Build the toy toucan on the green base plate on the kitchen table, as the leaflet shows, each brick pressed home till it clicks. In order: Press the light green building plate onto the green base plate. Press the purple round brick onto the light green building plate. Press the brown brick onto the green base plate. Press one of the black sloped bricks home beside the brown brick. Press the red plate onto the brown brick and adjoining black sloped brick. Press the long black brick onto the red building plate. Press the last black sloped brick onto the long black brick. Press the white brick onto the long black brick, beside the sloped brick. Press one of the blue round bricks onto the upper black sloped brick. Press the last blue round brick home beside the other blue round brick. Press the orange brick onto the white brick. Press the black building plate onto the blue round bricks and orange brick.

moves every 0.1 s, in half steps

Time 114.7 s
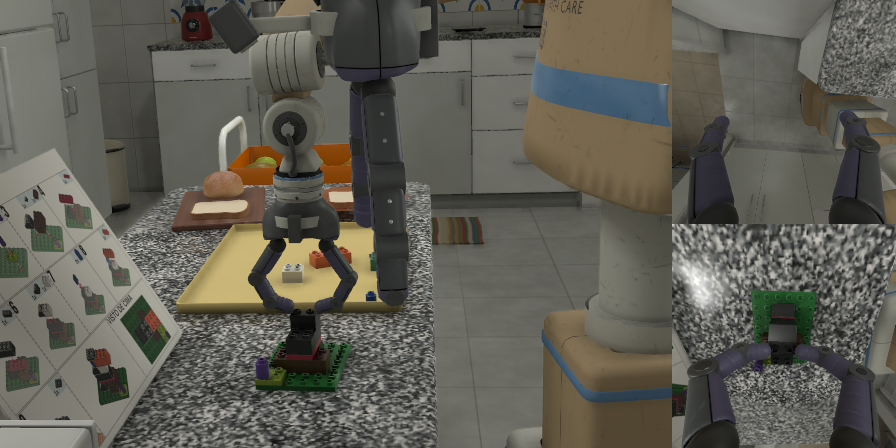C515 R488596525500600500598500482027t500477630i500521630e501500569 L504533385500600500496500600126t500575646i500426647e531438430

R501488502t500490501
R501478504t500495501
R501462513t500499500
R500452523t500501499
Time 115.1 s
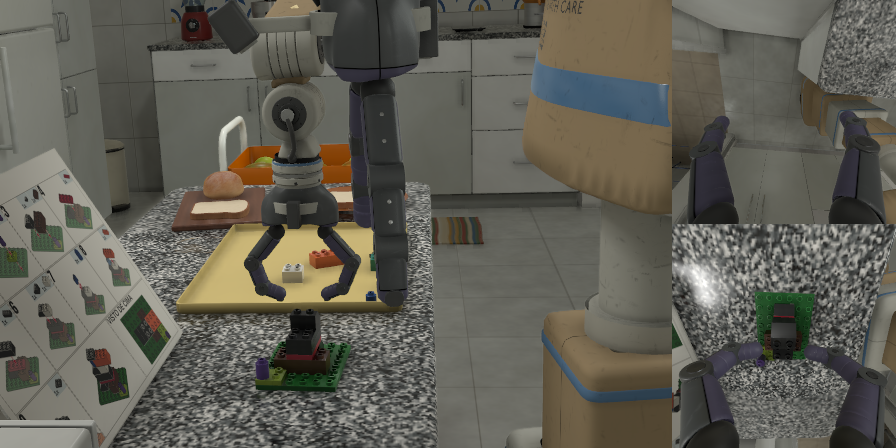C515 R488591526500600500598500482043t500469631i500529630e501498571 L504533385500600500496500600126t500575646i500426647e531438430

R499460541
R497478559500498500500
R496494579500496500500
R495502592500496500500
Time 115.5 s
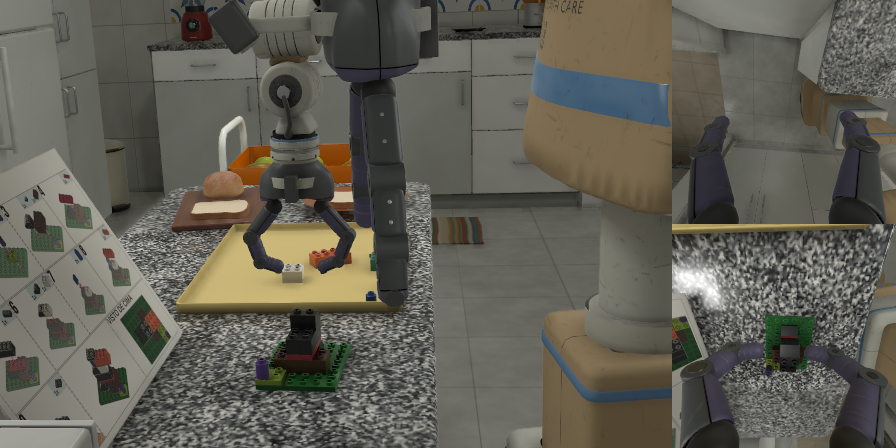C515 R487587537500600500599500483043t500470630i500529630e503494582 L504533385500600500496500600126t500575646i500426647e531438430

R495506603500496500500
R494508607500496500500
R493510610500496500500
R494510612502494499500e536492565
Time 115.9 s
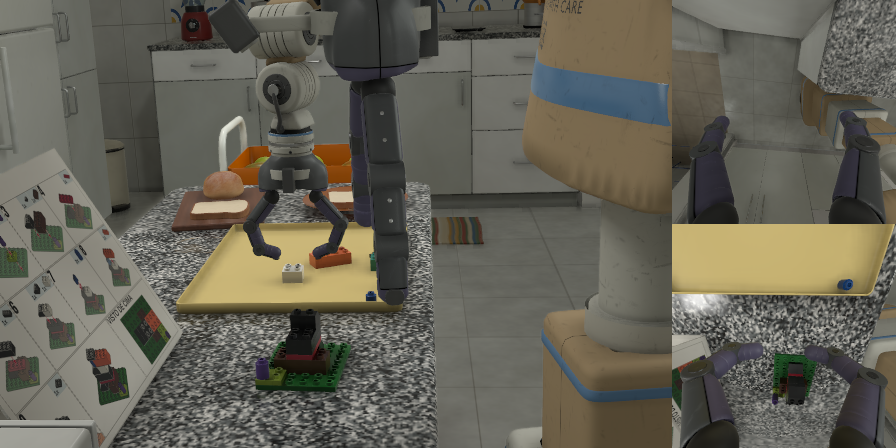C515 R485589558500600499599500486043t500470630i500529630e510494599 L504533385500600500496500600126t500575646i500426647e531438430

R495512609
R494514605500496500500
R494516607500496500500
R494514605501494502500
